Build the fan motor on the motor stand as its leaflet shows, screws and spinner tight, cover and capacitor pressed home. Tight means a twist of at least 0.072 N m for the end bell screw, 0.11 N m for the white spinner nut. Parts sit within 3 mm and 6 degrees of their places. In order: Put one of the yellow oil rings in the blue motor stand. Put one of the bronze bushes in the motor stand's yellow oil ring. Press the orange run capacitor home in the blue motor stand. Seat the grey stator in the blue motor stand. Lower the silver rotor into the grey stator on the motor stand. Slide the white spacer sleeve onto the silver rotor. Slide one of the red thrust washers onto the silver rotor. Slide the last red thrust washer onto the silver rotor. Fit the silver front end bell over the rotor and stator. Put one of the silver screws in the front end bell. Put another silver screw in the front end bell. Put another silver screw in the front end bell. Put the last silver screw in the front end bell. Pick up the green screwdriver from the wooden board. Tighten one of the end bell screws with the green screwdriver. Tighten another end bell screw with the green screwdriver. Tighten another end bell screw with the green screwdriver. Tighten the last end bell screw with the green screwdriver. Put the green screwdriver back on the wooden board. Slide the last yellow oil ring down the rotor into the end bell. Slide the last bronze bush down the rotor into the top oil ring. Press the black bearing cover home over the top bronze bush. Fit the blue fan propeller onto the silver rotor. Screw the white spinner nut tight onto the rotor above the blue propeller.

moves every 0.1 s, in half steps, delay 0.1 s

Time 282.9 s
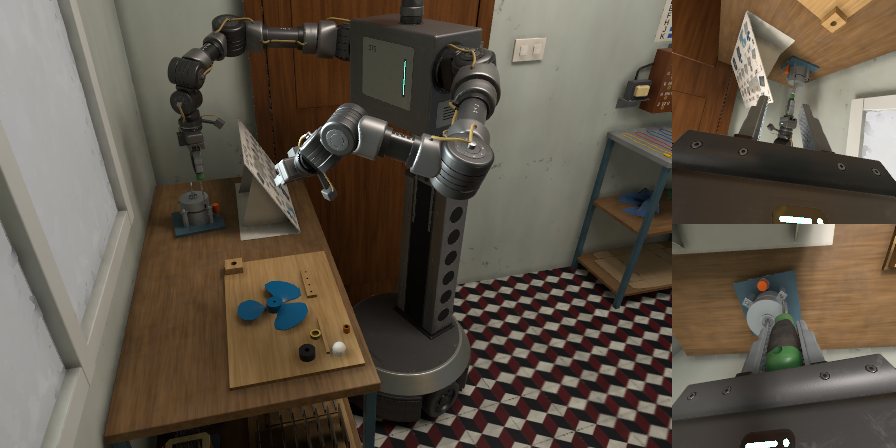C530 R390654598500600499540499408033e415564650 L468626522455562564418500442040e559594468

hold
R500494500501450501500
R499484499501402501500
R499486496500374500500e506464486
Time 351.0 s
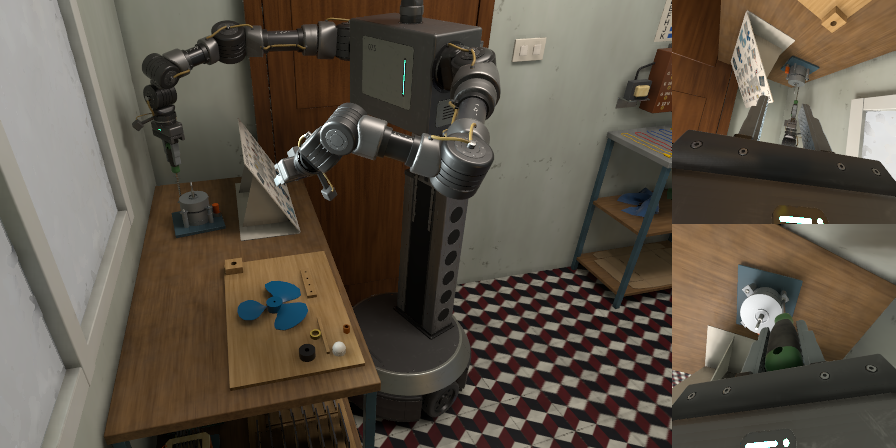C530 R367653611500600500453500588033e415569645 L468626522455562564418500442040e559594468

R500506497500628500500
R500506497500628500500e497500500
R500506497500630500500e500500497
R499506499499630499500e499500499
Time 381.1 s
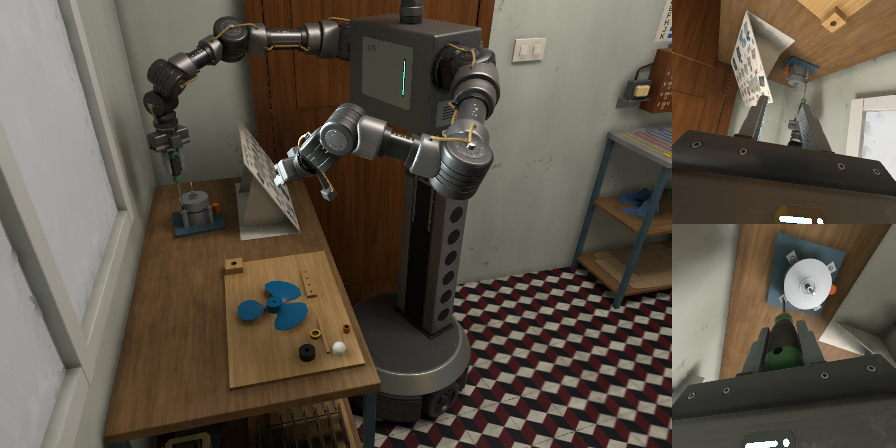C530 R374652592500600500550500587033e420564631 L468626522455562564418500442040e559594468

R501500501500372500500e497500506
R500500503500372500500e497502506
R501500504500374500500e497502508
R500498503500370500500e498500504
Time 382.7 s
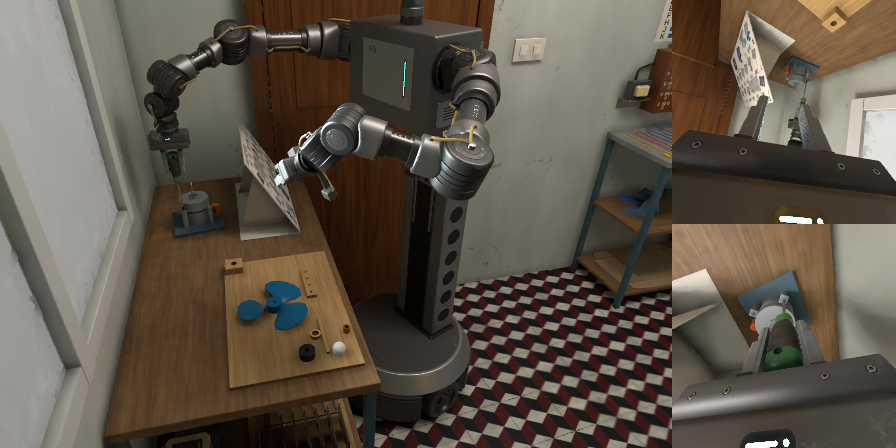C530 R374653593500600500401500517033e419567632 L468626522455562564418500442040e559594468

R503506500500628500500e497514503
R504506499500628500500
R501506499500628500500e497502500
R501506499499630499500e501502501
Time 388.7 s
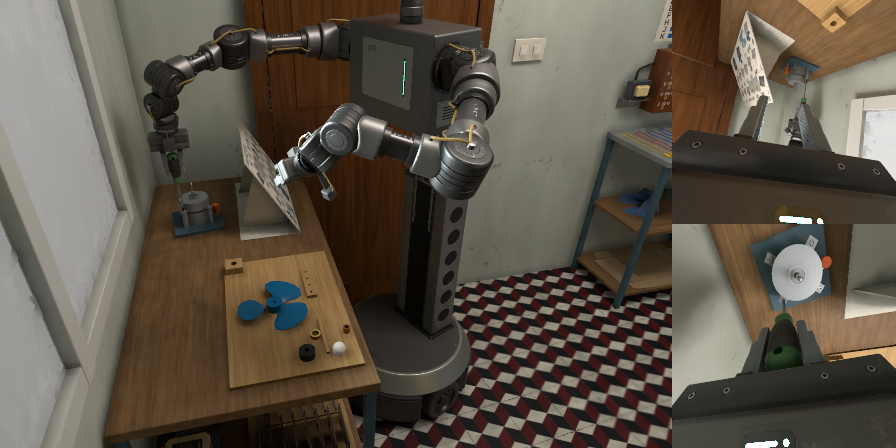C530 R374653592500600500596500528033e420569630 L467626522455562564418500442040e559594468

R503440500497500500500
R514414495497488500500e501434516
R530422489496470498500e502434517
R541448476494452497500
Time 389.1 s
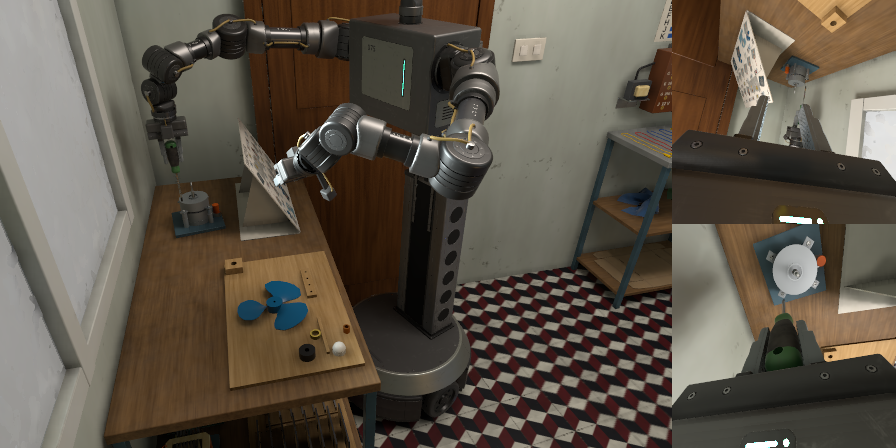C530 R376640591500600498593500537033e420558633 L468626522455562564418500442040e559594468

R550482471490438495500
R554500467487428495500
R557498467486426496500
R560496467485428498500
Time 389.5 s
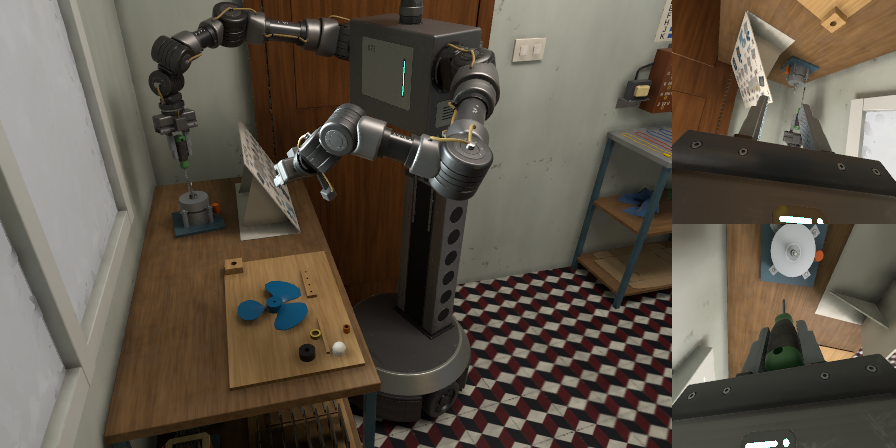C530 R387637584505600492566502575033e419553639 L467626522455562564418500442040e559594468

R561496466484428501500
R558498466484428501500
R557500464483428502500
R555500466481430503500
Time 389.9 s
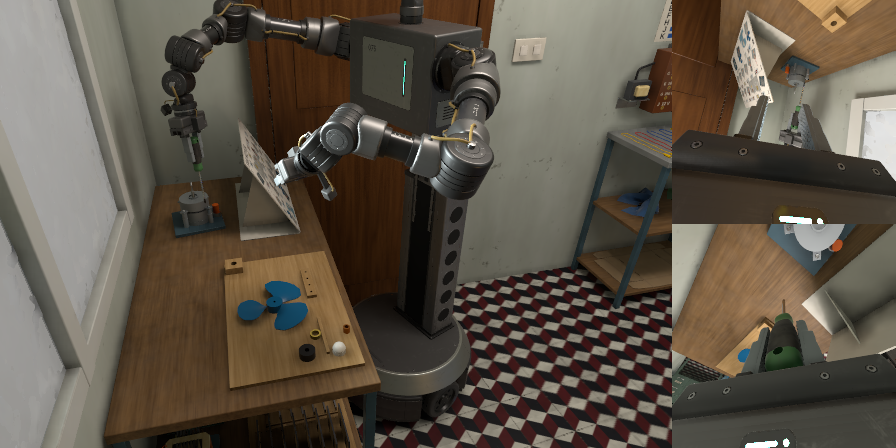C530 R399637577510598485521512597033e418552641 L468626522455562564418500442040e559594468

R557500467480430505500
R558500469481430506500
R558500469480430508500
R557500467478430509500
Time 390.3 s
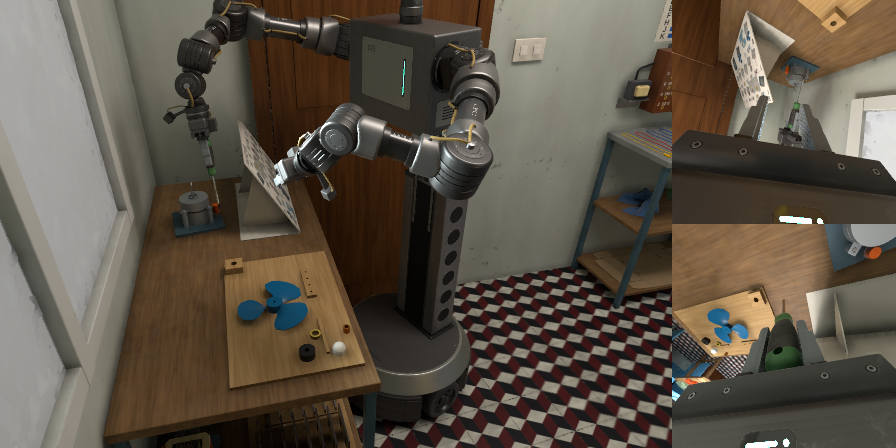C530 R412637570515596477467526590033e418551643 L468626522455562564418500442040e559594468

R555502466478430509500
R555502466477432510500
R555502466475432512500e503494492
R558502466475432514500
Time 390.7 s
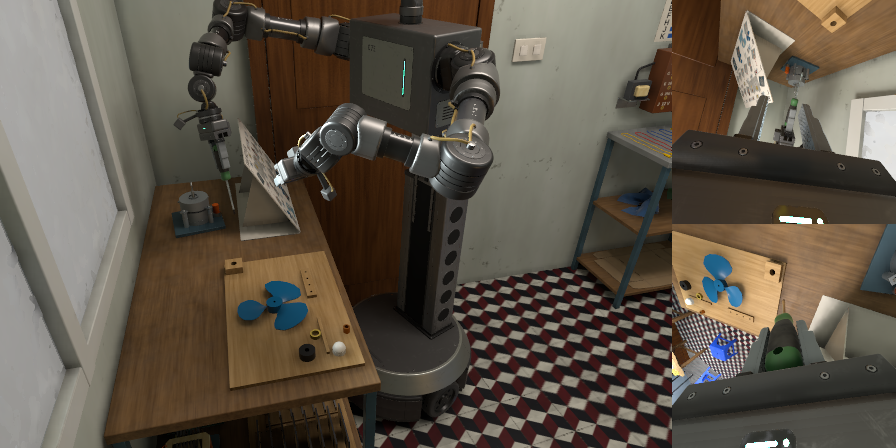C530 R421638564520594472431534564033e419551642 L468626522455562564418500442040e559594468

R558502466474432516500
R555502466474434516500
R554504464472434517500 L499502501500500500504
R556504463471434518500 L492510510
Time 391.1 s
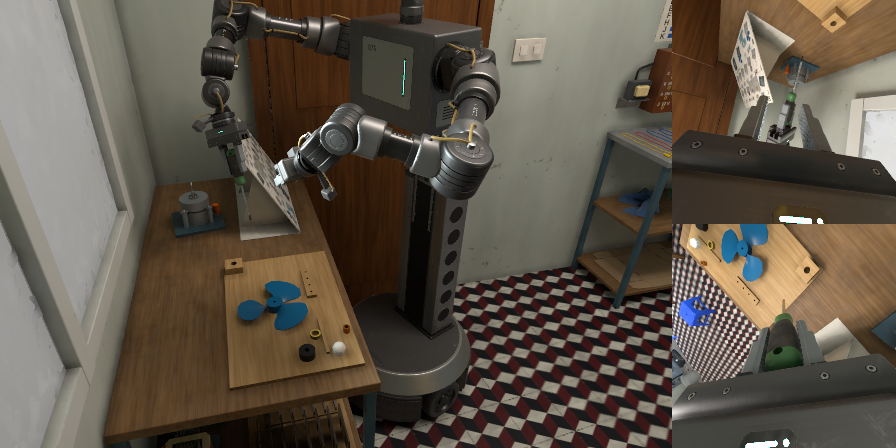C530 R434639555524590464406530512033e419550639 L467626522455562564418500442040e559594468

R557504464471436518500 L486520521
R557504464471436518500 L480526529
R555504466471438521500 L477528531
R550504468471444521500e508498476 L477530531
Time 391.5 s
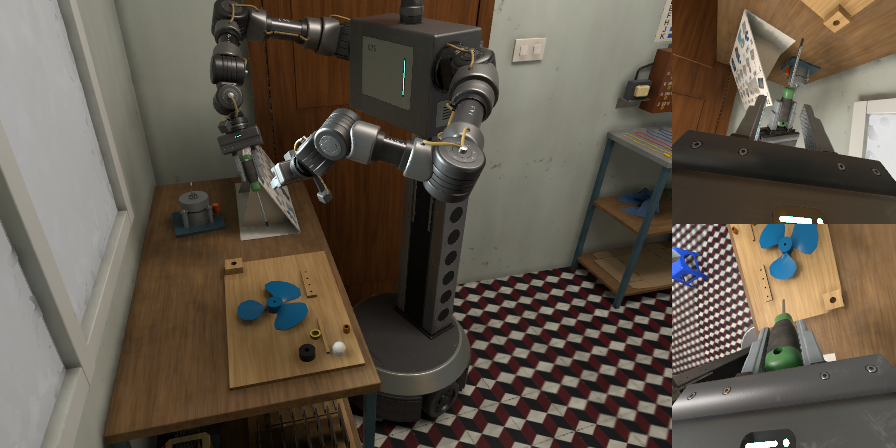C530 R444640549529587459406517471033e420552635 L464631527455562564418500442044e555597470

R545502470474450519500e510498475 L477532531
R534502478481464515500 L480526526
R522500485487476509500 L486518521
R510500493493488504500 L494508511500498500500
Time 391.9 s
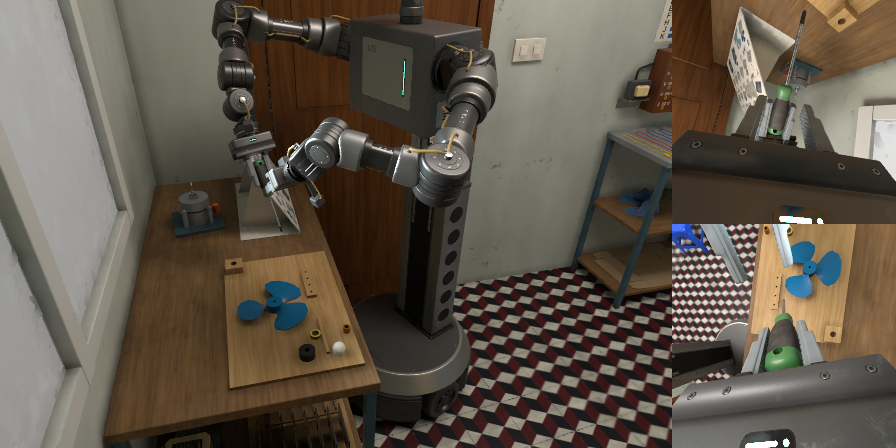C530 R451640544531584455417501445033e422552631 L460636532455562564418500442044e551601473

hold
L500500500
hold
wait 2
L492510512
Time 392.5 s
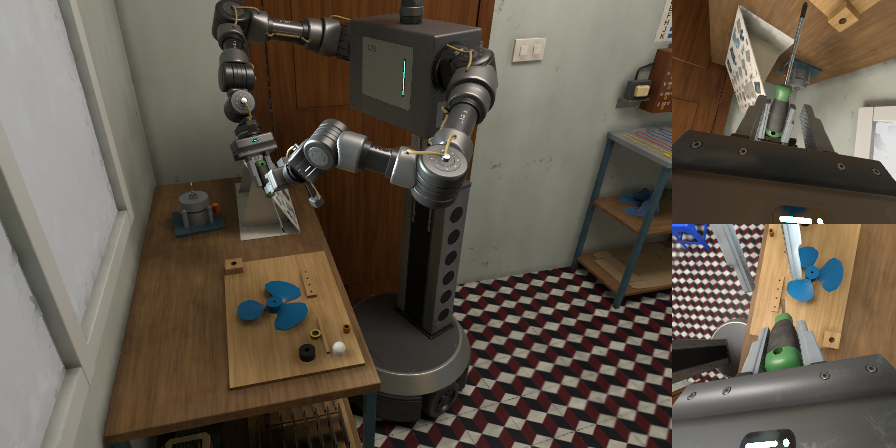C530 R452640544532583455418500443033e422552631 L460637533454562564419500442044e551601473

L485522525
L477532534
L477530534
L479528530500500500500
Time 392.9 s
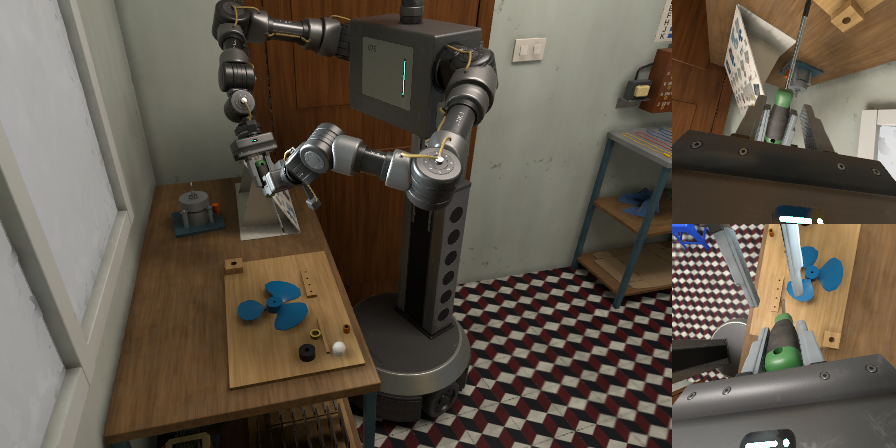C530 R452640544532583455418500443033e422552631 L456641537454562564419500442044e546605476

L485522525
R501498501 L488518519
L492512512
L495506507
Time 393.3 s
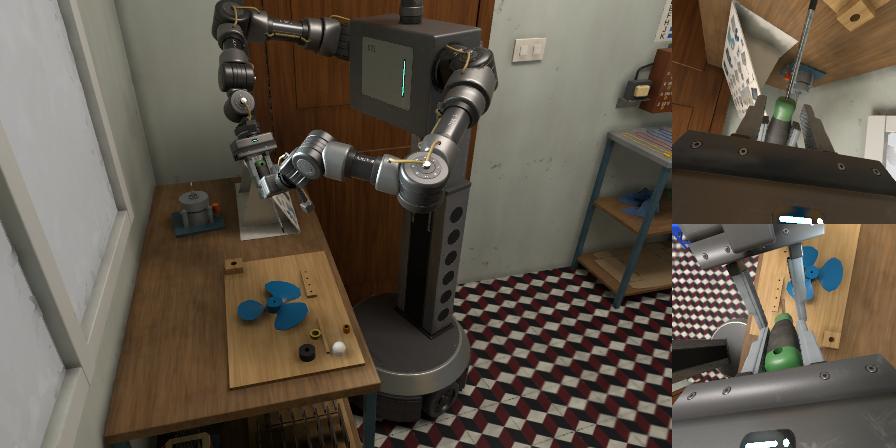C530 R452640544532583455418500443033e422552631 L453646542455562564419500442044e543608479

hold
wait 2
L501500501500500500472
hold
hold
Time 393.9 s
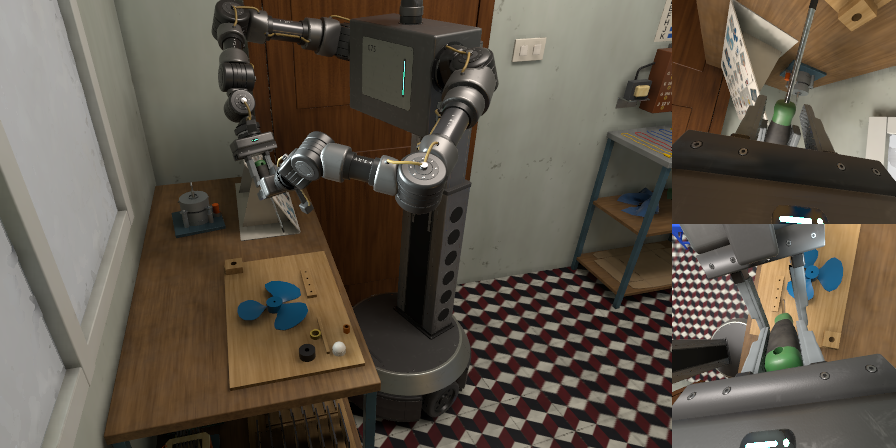C530 R452640544532583455418500443033e422552631 L453646543455562564419500442044e543608479

hold
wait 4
R500500500500500500515
hold
hold
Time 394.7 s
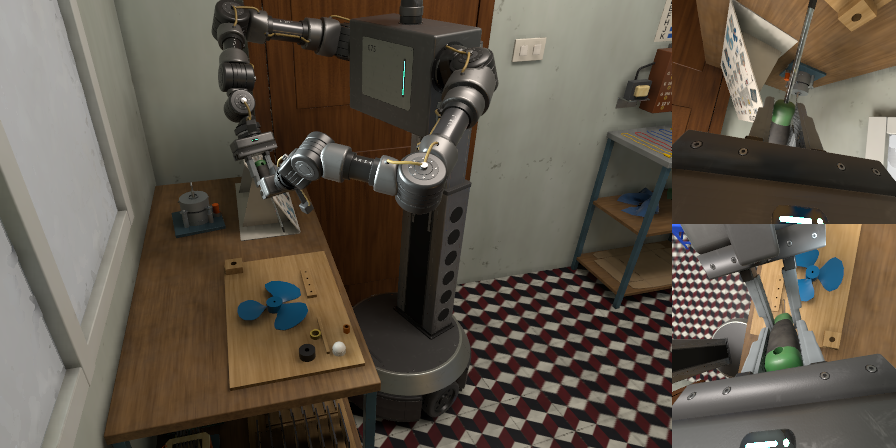C530 R452640544532583455418501443033e422552631 L453646543454562564419500442026e543608479

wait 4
R500500500
hold
hold
hold
R494482511
R485460522
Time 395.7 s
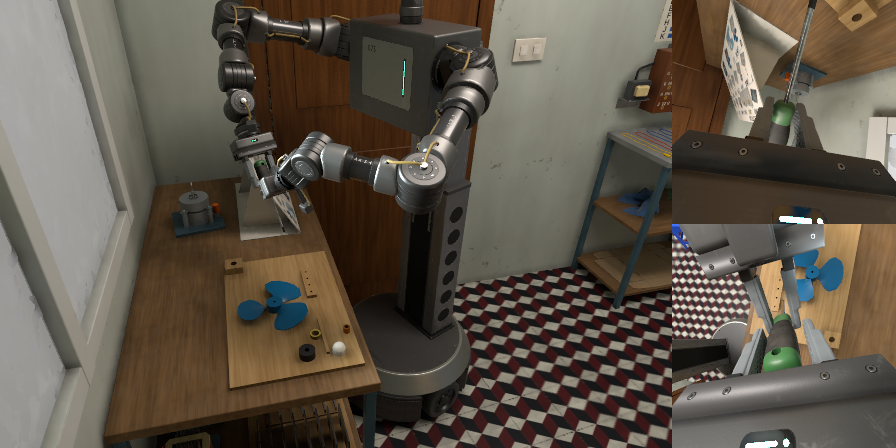C530 R452640544532583455418501443048e422551632 L453646543455562564419500442026e543608479

R476432536
R478418544500498503500
R499410544504492507500
R534414537508486515500 L500498500499502501500
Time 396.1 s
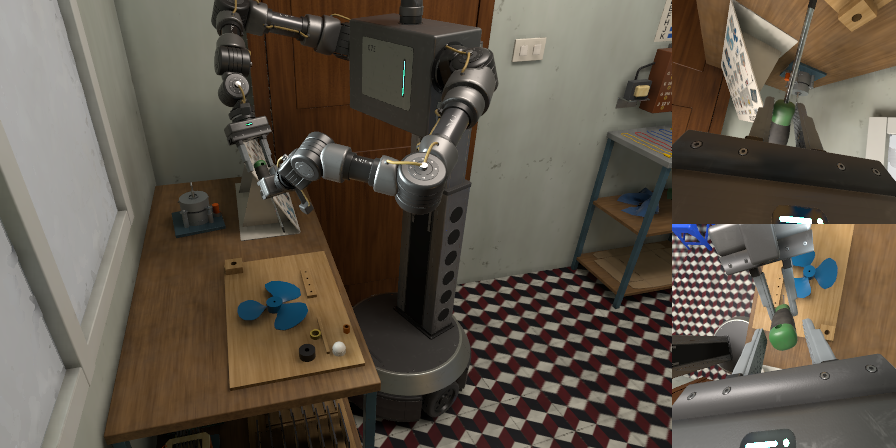C530 R447626551531584455418499442048e422540642 L453647543455562564419500442026e543608479

R564420526510480520500e546406488 L504500496494508505500
R583428520513478523500e559402470 L510500493487514512500
R588432517516476523500 L516500491476524519500
R588432517516476523500 L520500490468532524500
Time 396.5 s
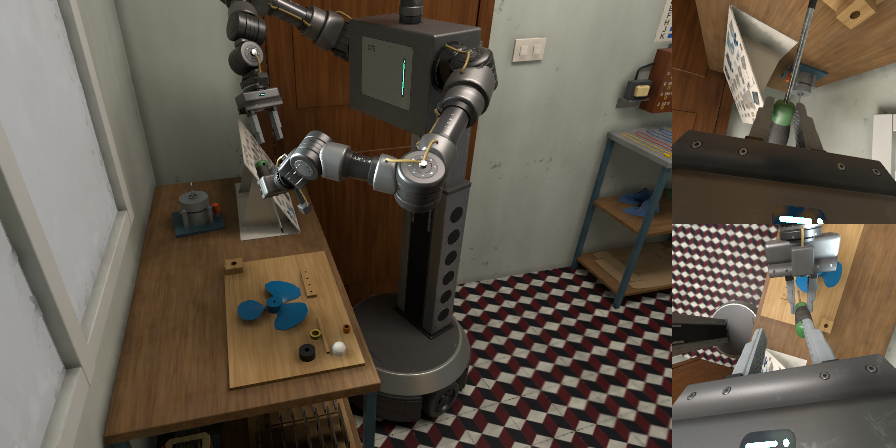C530 R460611557524590465427493432048e432522638 L454647542456564563415492448026e543606478

R585432520516474521500 L520502490463538525500
R585434520516474521500 L520502490462540526500
R585432520517474519500 L522506488463542525500
R587432518517474519500e598428474 L523510487463544525500
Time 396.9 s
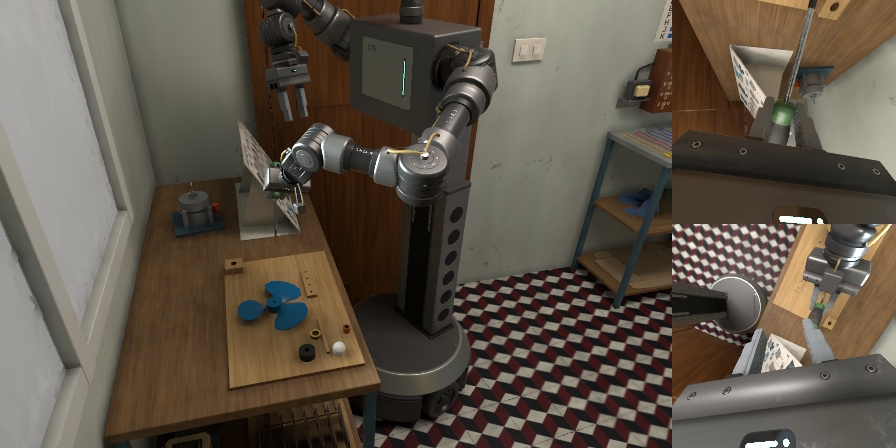C530 R479595561514597480444492418048e449506632 L458647540460572556409464482026e543600476

R587432518518474516500e602434478 L522518488465546524500
R586434517518474516500 L522526488464546522500
R577438516518476514500 L522532488465546521500e494480497
R564448514515480511500 L520532490466548520500
